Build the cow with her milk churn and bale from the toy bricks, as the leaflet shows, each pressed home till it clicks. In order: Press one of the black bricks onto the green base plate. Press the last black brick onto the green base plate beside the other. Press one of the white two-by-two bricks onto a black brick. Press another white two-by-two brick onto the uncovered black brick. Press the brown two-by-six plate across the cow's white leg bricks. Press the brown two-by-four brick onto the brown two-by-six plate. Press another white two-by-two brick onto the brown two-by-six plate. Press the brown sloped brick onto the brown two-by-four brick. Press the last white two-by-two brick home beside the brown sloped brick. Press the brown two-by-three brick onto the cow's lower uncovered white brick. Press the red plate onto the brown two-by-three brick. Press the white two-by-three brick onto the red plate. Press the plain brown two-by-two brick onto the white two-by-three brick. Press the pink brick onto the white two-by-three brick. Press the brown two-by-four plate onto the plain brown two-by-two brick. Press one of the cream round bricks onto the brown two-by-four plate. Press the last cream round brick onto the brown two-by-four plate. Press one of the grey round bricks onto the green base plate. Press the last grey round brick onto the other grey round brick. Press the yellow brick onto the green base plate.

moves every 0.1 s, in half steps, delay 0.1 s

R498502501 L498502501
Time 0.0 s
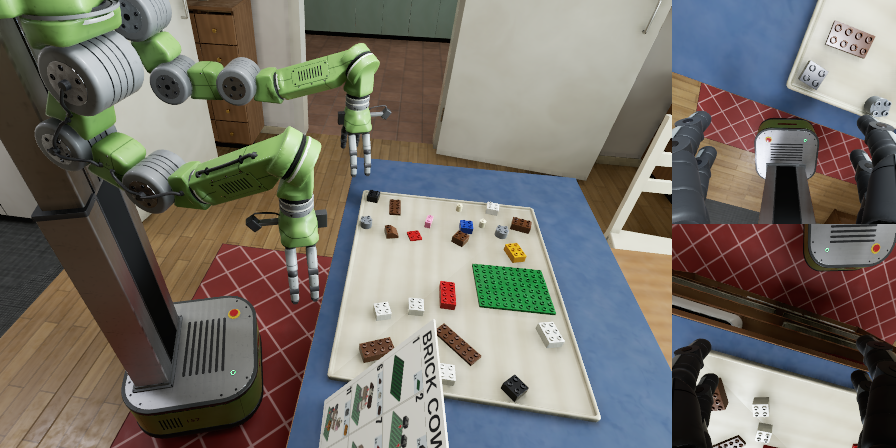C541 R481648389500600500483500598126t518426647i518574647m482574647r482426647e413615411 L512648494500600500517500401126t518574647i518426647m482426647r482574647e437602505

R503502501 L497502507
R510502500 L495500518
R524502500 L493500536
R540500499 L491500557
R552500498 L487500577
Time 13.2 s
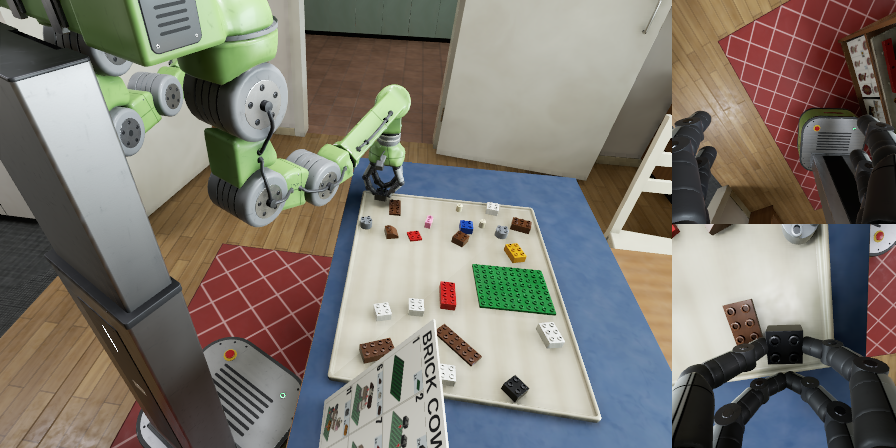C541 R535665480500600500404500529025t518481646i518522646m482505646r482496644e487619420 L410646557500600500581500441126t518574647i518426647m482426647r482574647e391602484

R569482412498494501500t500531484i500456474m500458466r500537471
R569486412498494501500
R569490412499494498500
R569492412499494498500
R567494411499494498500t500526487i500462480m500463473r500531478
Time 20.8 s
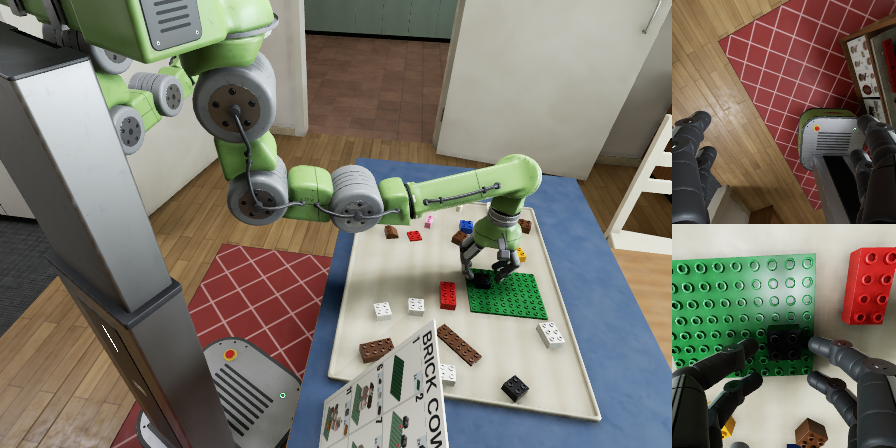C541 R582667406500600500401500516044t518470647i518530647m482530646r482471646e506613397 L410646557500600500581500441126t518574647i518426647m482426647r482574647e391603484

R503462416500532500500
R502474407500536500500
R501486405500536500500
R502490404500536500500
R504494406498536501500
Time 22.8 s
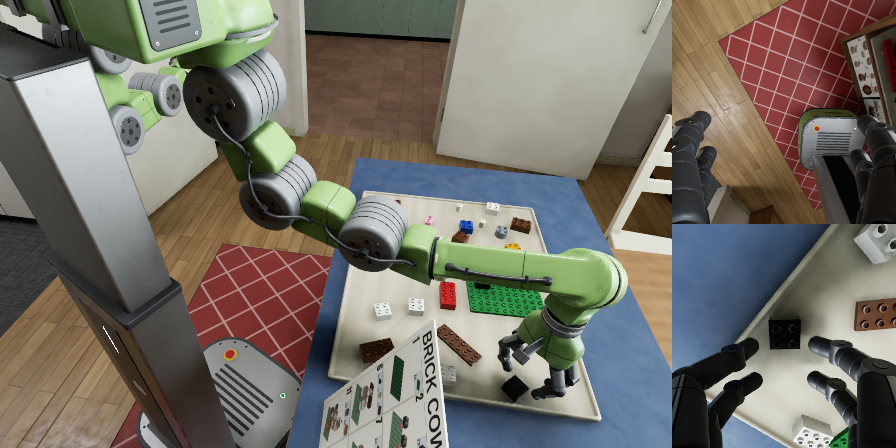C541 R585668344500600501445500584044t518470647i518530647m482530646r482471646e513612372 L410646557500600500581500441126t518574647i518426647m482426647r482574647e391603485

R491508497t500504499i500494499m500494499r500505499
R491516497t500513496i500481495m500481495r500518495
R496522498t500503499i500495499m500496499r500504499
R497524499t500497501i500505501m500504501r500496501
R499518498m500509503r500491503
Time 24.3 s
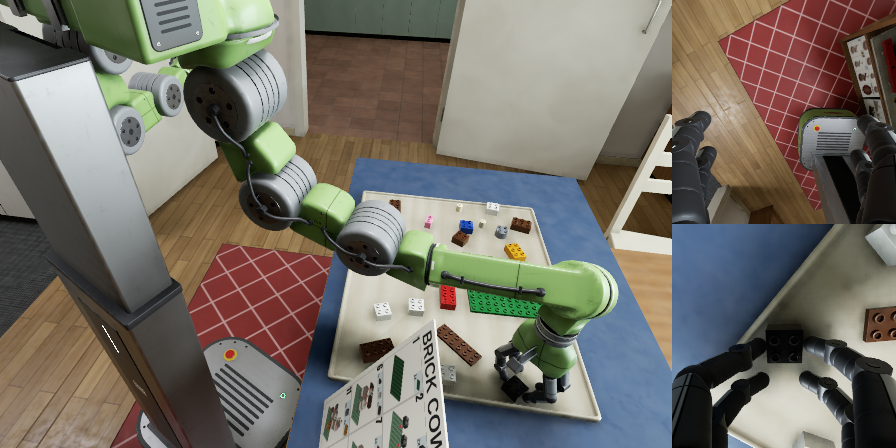C541 R584673343500600500445500584032t518478646i518525647m482522647r482478647e512614372 L410646557500600500581500441126t518574647i518426647m482426647r482574647e391603485

Rt500501500i500498500m500495500r500505500
Rt500499500m500495500r500505500
Ri500500499m500495500r500505500
Rm500494500r500505500
Rm500494500r500505500
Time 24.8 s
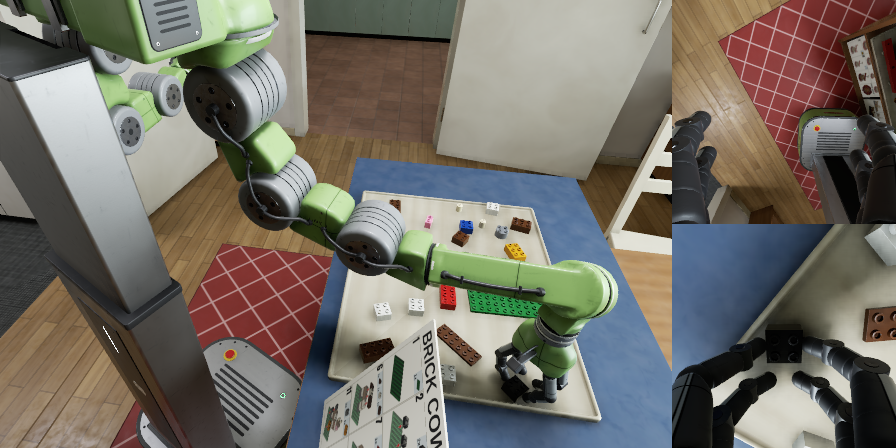C541 R584673343500600500445500584031t518477647i518524647m482513647r482486647e512614372 L410646557500600500581500441126t518574647i518426647m482426647r482574647e391603485

Rm500494500r500505500
Rm500494500r500505500
Rm500494500r500505500
Rr500505500
Rt500510497i500486496m500487493r500513494
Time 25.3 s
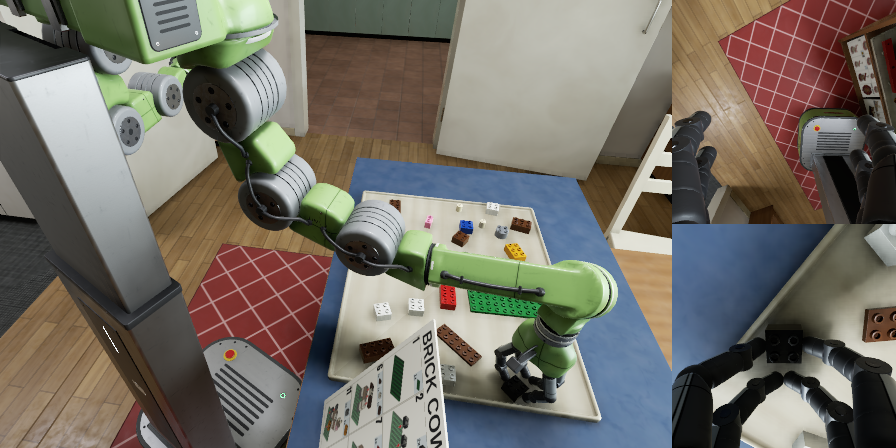C541 R584673343500600501445500584031t518477647i518524646m482506648r482492647e512614372 L410646557500600500581500441126t518574647i518426647m482426647r482574647e391603485

Rt500523491i500469487m500470481r500529482
Rt500533483i500456475m500459466r500541467
Rt500532483i500456474m500459466r500541467
R499496503500502500500t500532483
R501482512500506500500
R507468529500510500500
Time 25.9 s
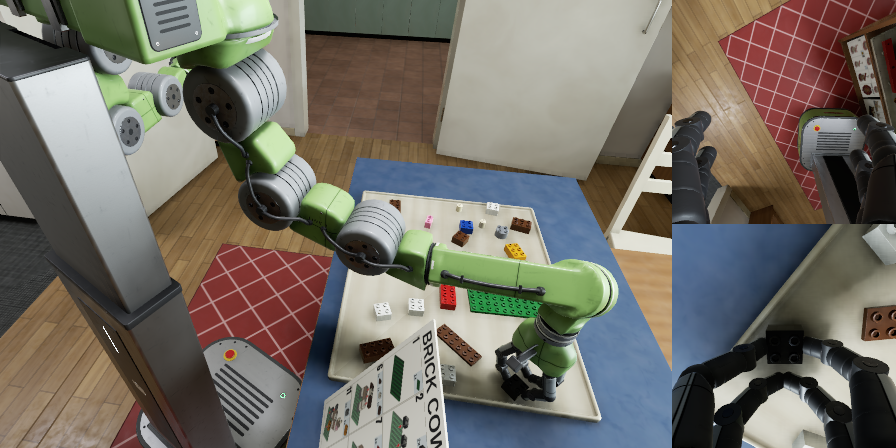C541 R584672345500600501447499585025t518481646i518522646m482504646r482495645e512614372 L410646557500600500581500441126t518574647i518426647m482426647r482574647e391603485

R515464555500518500500i500455473
R521468577500526500500
R526474591500532500500
R530480598500534500500
R530486601500534500500
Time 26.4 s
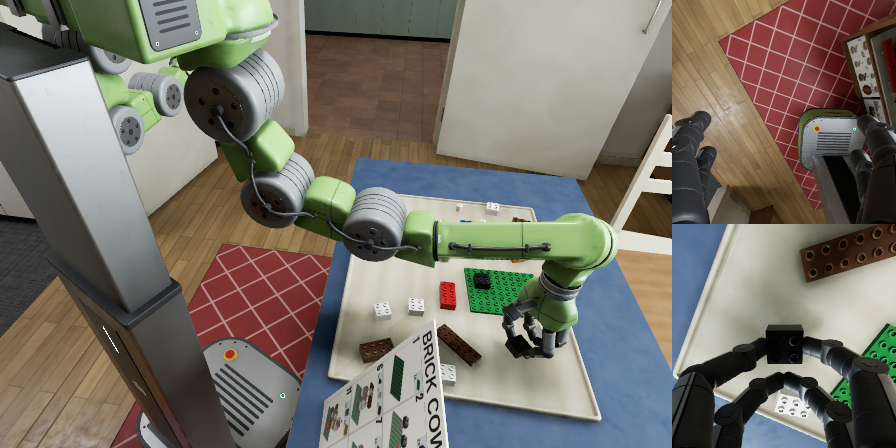C541 R590664361500600500464500593025t518481646i518521646m482504646r482495645e514612378 L410646557500600500581500441126t518574647i518426647m482426647r482574647e391603485

R530492601500534500500
R530498601503534501500
R530502598502534499500
R528508595502532499500
R525514587502530499500
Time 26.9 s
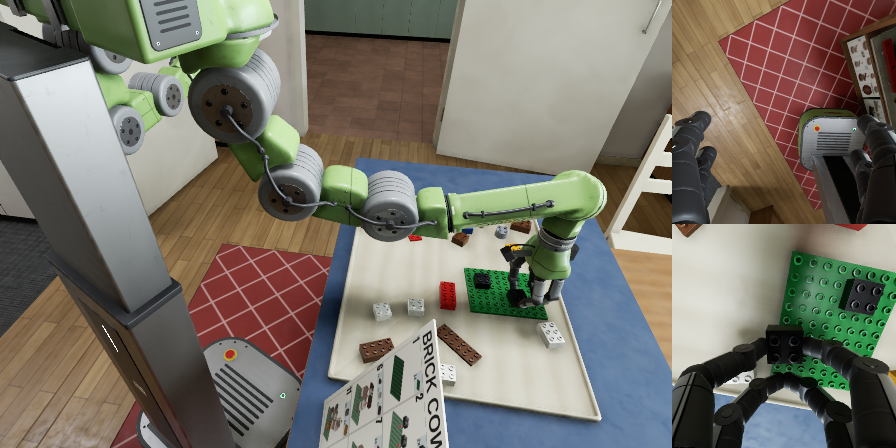C541 R598663387500600500494500600025t518481646i518521646m482504646r482495645e521611389 L410646557500600500581500441126t518574647i518426647m482426647r482574647e391603484

R521522573502524499500
R513526551502518499500
R507528529502512499500
R503522512
R499512506
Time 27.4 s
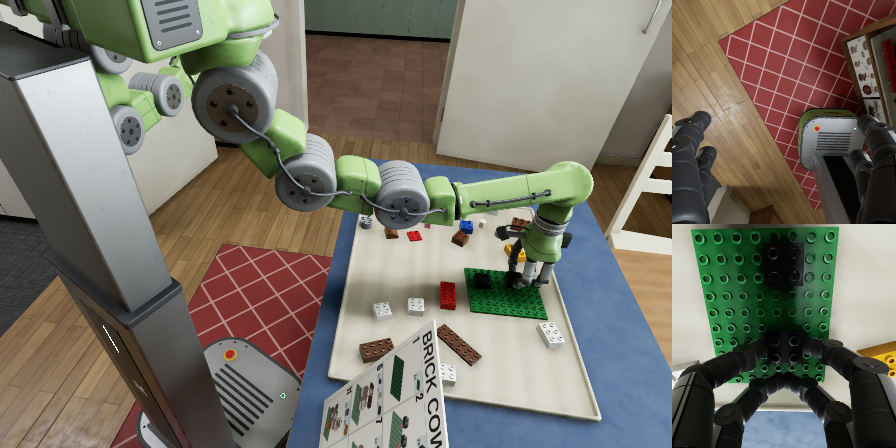C541 R603669401499600500512500599025t518481646i518521646m482504646r482495645e526610396 L410646557500600500581500441126t518574647i518426647m482426647r482574647e391603484

R497504499
hold
hold
R496502498497500499500
R493502497494498499500
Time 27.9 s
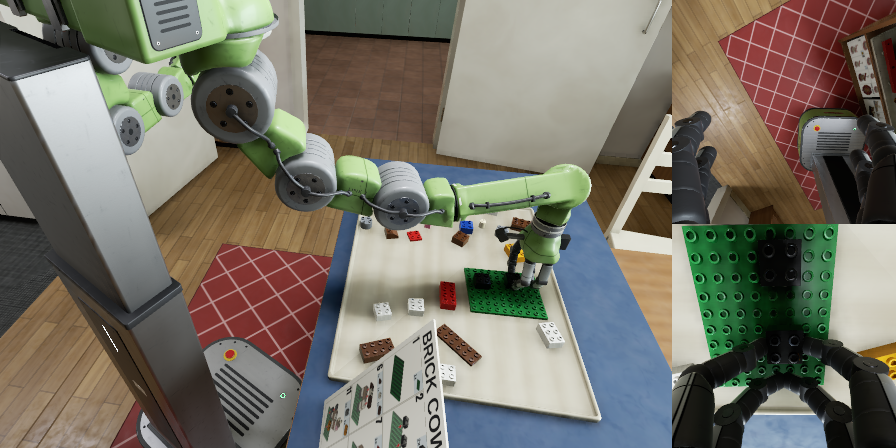C541 R603670402500600500512500599025t518481646i518521646m482504646r482495645e526611396 L410646557500600500581500441126t518574647i518426647m482426647r482574647e391603484

R493502497
R496502498
R499502498
hold
R497504499
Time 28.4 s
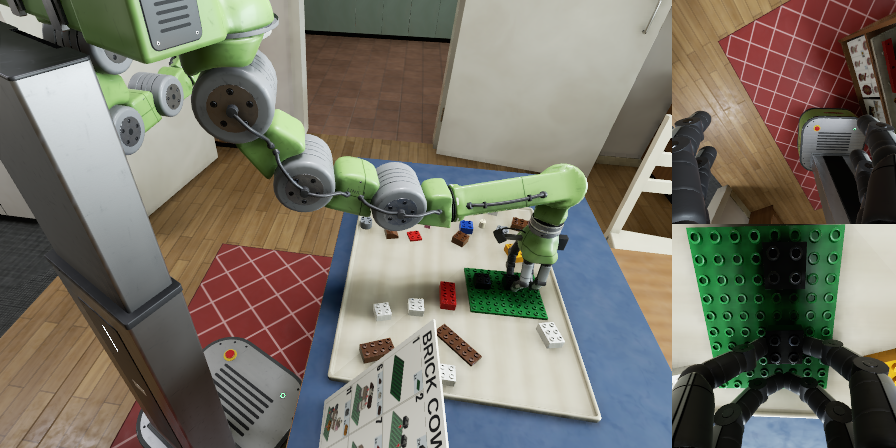C541 R602671401500600498511502599025t518481646i518521646m482504646r482495645e525612397 L410646557500600500581500441126t518574647i518426647m482426647r482574647e391603484

R497508499
R497514499
R497518499
R494522499
R494526499
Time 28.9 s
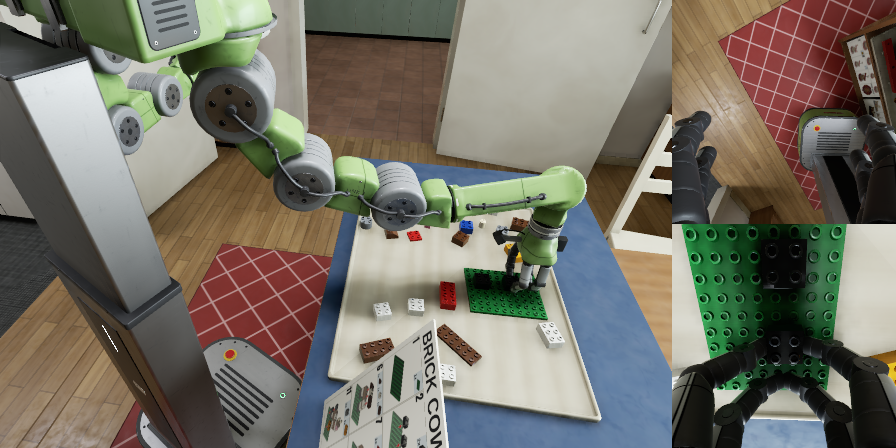C541 R602672401501600498511502599024t518481646i518522646m482504646r482495645e525612397 L410646557500600500581500441126t518574647i518426647m482426647r482574647e391603484

R494524499
hold
hold
R497514499t500524489i500465483m500467477r500532478
R497508499t500508497i500487496m500487494r500512494
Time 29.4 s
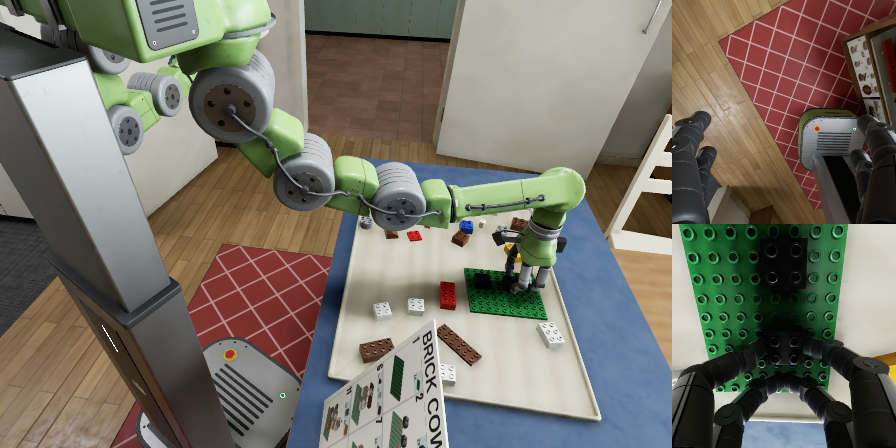C541 R602672401500600498511502599025t518481645i518521645m482504646r482495645e525612397 L410646557500600500581500441126t518574647i518426647m482426647r482574647e391603485

R497504499t500499500i500500501m500501500r500499500
R497502499t500499500i500501500
Rt500499500i500501500m500501500r500499500
R496502498t500499500i500502500m500501500r500499500
R496498498t500495500i500506500m500507500r500494500
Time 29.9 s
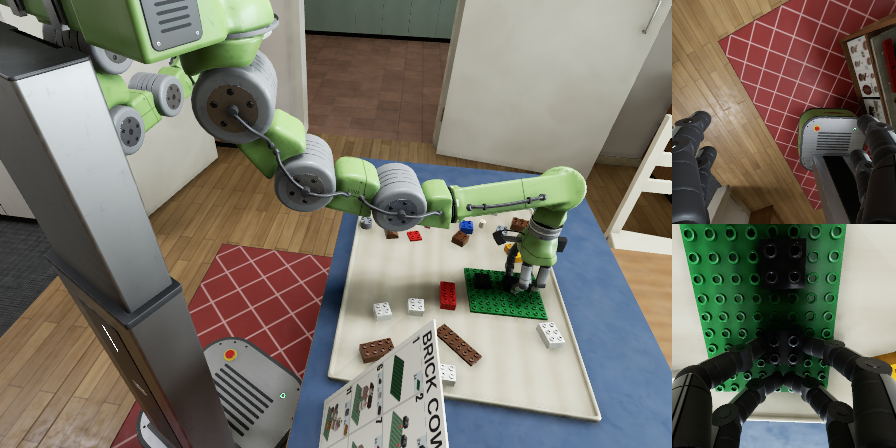C541 R602672401500600498511502599030t518478646i518523646m482506646r482492646e525612397 L410646557500600500581500441126t518574647i518426647m482426647r482574647e391603484

R496494498t500487500i500513500m500518500r500482500
R492478498i500514500m500523500r500479500
R479462495t500494500i500507500
R451452485t500501500i500500501m500511500r500491500
R419452477t500503500i500496500
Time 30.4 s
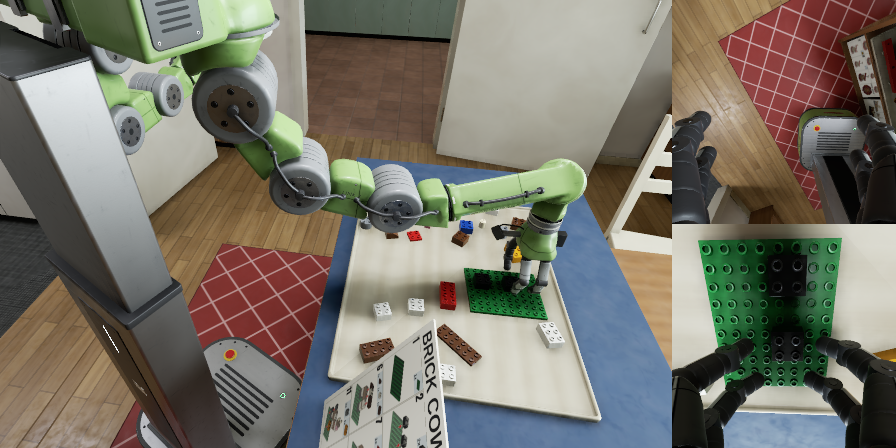C541 R598665400501600498511502599054t518466646i518536646m482529646r482470646e520614396 L410646557500600500581500441126t518574647i518426647m482426647r482574647e391603484

R398464470501500502500i500495500
R388476470
R384490468
R385498467502500503500
R388508467
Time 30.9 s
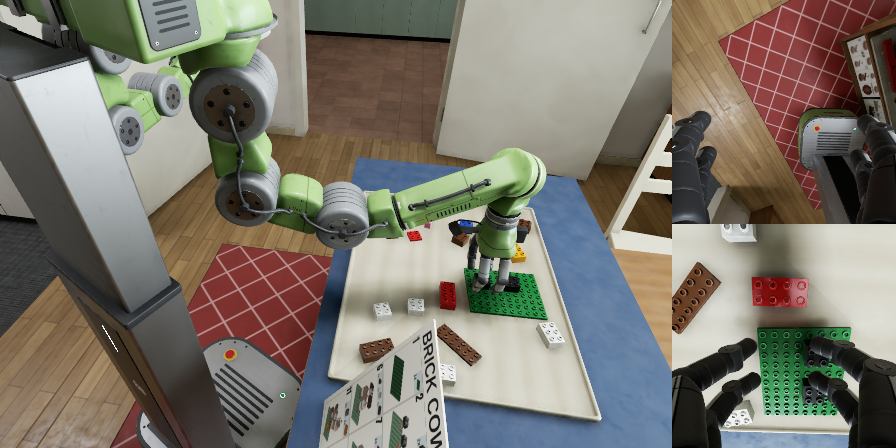C541 R573659393502600499511501599047t518468646i518532646m482531646r482469646e501620393 L410646557500600500581500441126t518574647i518426647m482426647r482574647e391603484

R392518469
R404528473
R422534478
R448540484
R472540490
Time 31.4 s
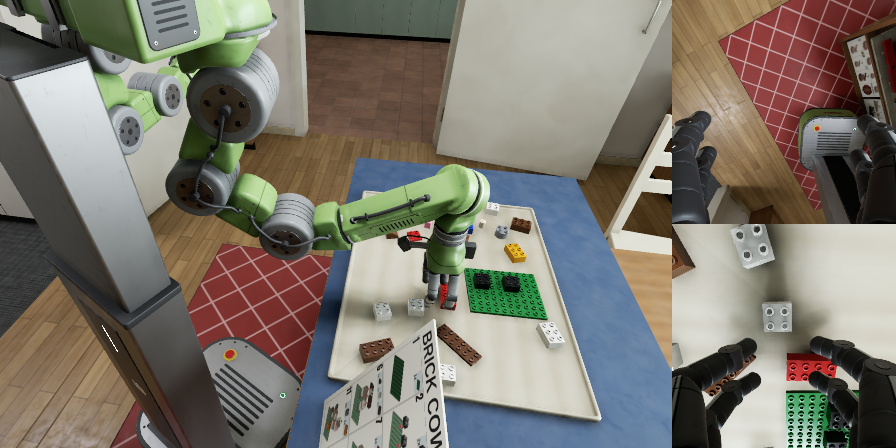C541 R548665386501600500511500599047t518468646i518531646m482531646r482469646e474627391 L410646557500600500581500441126t518574647i518426647m482426647r482574647e391603485

R489526495
hold
hold
hold
R494506499
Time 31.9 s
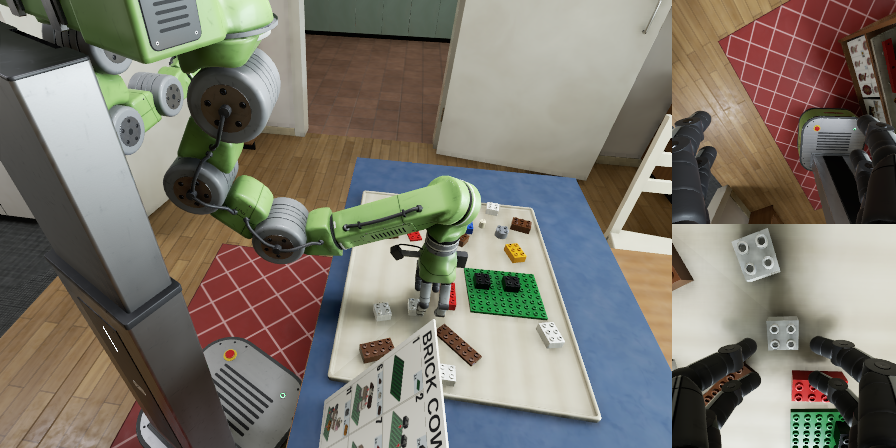C541 R547668386500600500511500599047t518468646i518531646m482531646r482469646e473628391 L410646557500600500581500441126t518574647i518426647m482426647r482574647e391603485

R492510498
R493518497
R496522498
R499524498
R499520498
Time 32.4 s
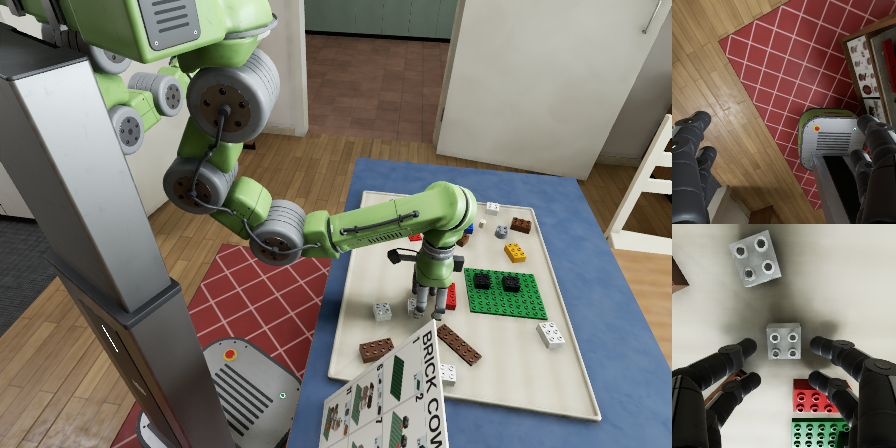C541 R546672386500600500511500599047t518468646i518531646m482531646r482469646e472630391 L410646557500600500581500441126t518574647i518426647m482426647r482574647e391603485

R499514498
hold
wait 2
Rt500504500i500496500m500495500r500505500
hold
Ri500496500m500495500
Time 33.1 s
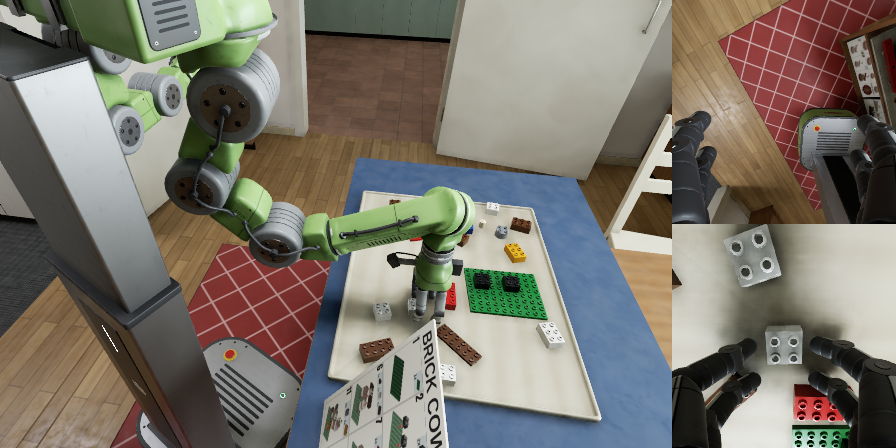C541 R546673386500600500511500599045t518469646i518531646m482531646r482470646e472631391 L410646557500600500581500441126t518574647i518426647m482426647r482574647e391603485

Rt500504500i500496500m500495500r500504500
Ri500496500m500495500r500504500
Rt500504500i500496500m500495500r500504500
Rt500504500i500496500m500495500r500504500
Ri500496500m500495500r500504500
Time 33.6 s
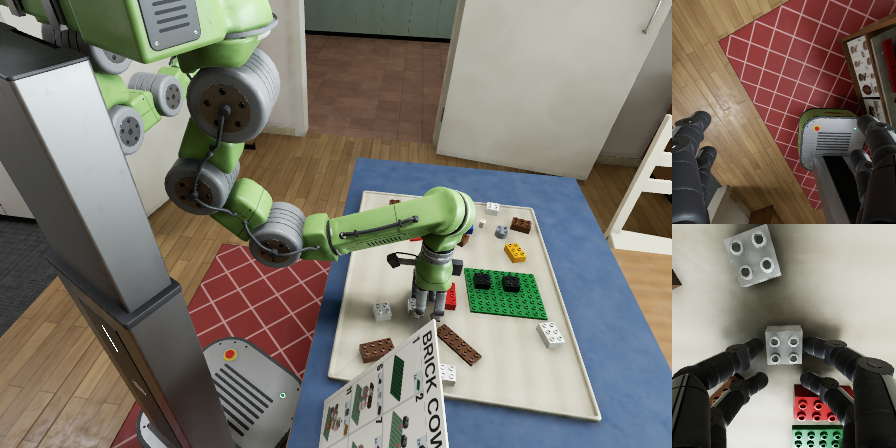C541 R546673386500600500511500599033t518475646i518524646m482522646r482477646e472631391 L410646557500600500581500441126t518574647i518426647m482426647r482574647e391603485

Rt500503500i500496500m500495500r500504500
Rt500498500i500501500m500495500r500504500
Rm500495500r500504500
Rm500495500r500504500
Rm500495500r500504500
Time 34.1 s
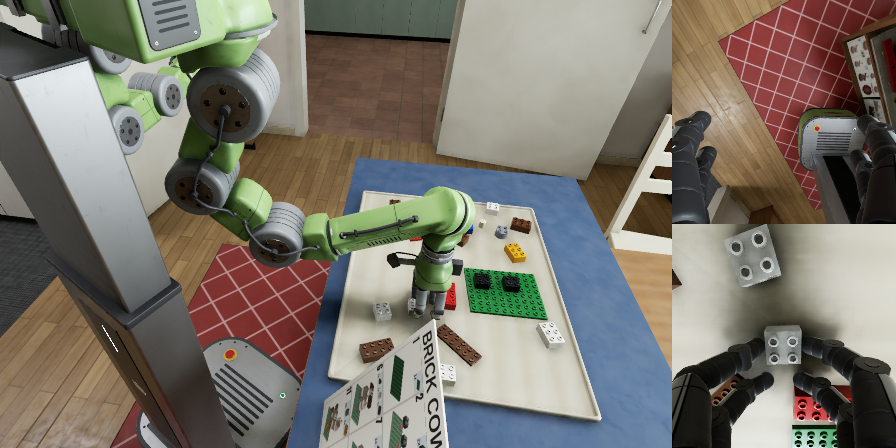C541 R546673386500600500511500599032t518476646i518524646m482515646r482483646e472631391 L410646557500600500581500441126t518574647i518426647m482426647r482574647e391603485

Rm500495500r500504500
Rt500499500m500495500r500504500
Rm500495500r500504500
Rm500495500r500504500
Rm500496500r500504500
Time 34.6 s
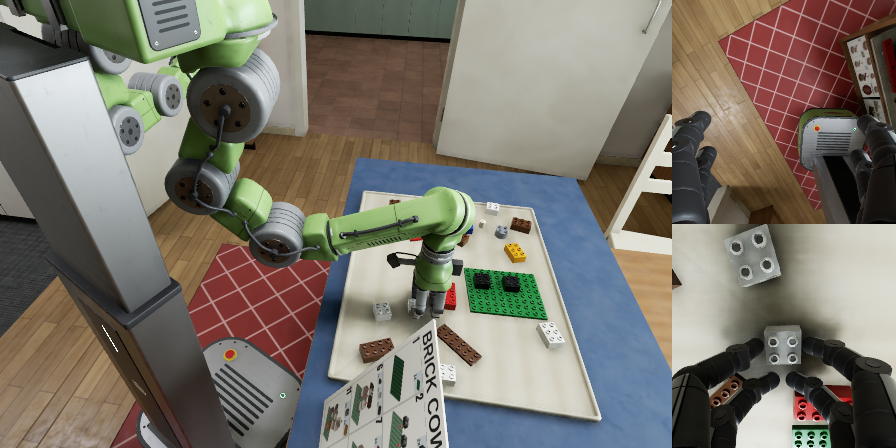C541 R546673386500600500511500599033t518475646i518524646m482508647r482488646e472631391 L410646557500600500581500441126t518574647i518426647m482426647r482574647e391603485

Rr500505500
Rr500505500
Ri500499500m500498499r500501499
Rt500513496i500481493m500480489r500518490
Rt500501500i500498500m500498499r500504499
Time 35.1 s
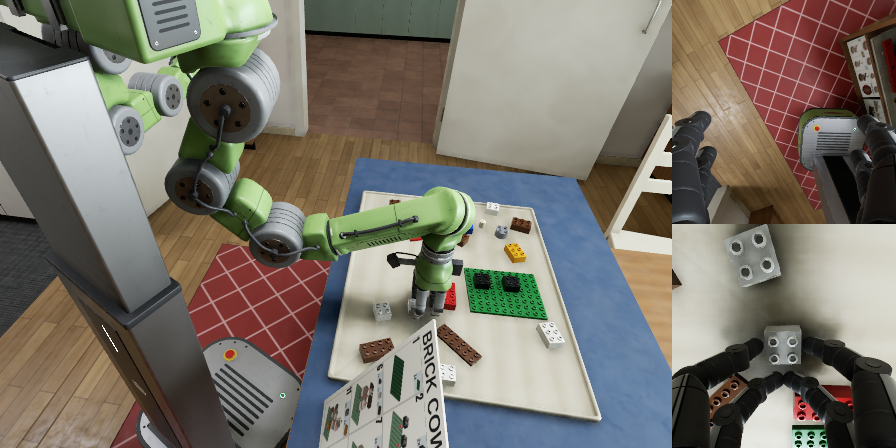C541 R546673386500600500511500599032t518475646i518523646m482505647r482492647e472631391 L410646557500600500581500441126t518574647i518426647m482426647r482574647e391603485

Rt500502500i500497500m500495498r500505498
Rt500515495i500479492m500478487r500522488
Rt500527488i500463480m500463473r500537474
Rt500531484i500458474m500458465r500541467
Rt500531484i500458474r500542467
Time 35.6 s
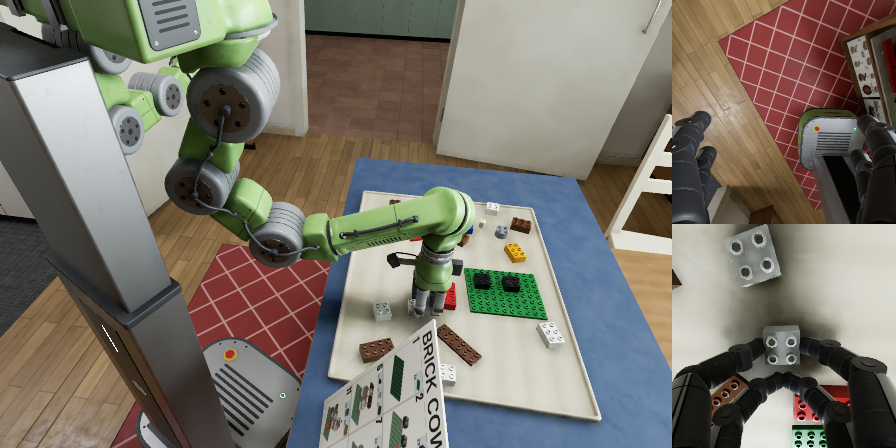C541 R546673386500600500511500599025t518478646i518519645m482504646r482494646e472631391 L410646557500600500581500441126t518574647i518426647m482426647r482574647e391603485

Rm500458466r500541468
Rt500530485
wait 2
R503494501
R506478501
R520462508
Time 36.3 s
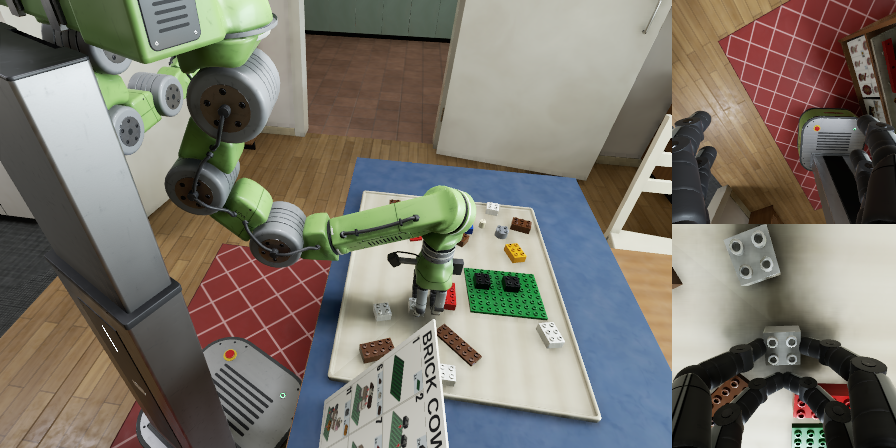C541 R547671386500600500511500599025t518479645i518519645m482503646r482494645e472630391 L410646557500600500581500441126t518574647i518426647m482426647r482574647e391603485

R538452517
R561452526
R577460532e578454505 Le501496502
R588472537
R589482539
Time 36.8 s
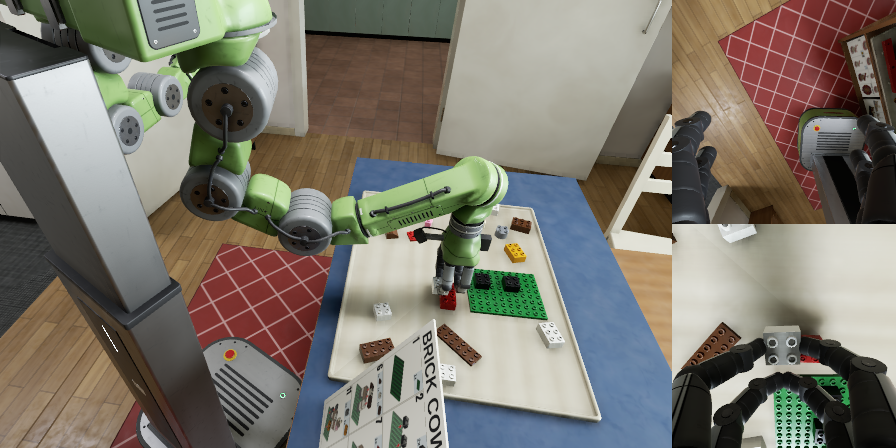C541 R560661392500600499511501599025t518479645i518519645m482503646r482494645e485623392 L410646557500600500581500441126t518574647i518426647m482426647r482574647e391603485

R586494538502502499500
R584502538
R573512530
R557522524
R537528516
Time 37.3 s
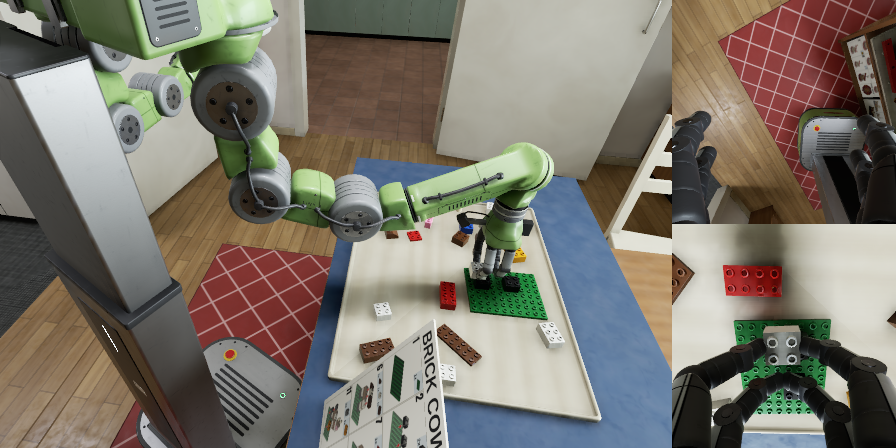C541 R582661401499600499511501599025t518479645i518519645m482503646r482494645e506618395 L410646557500600500581500441126t518574647i518426647m482426647r482574647e391603485

R518528509
R507522503
R500512500
hold
hold
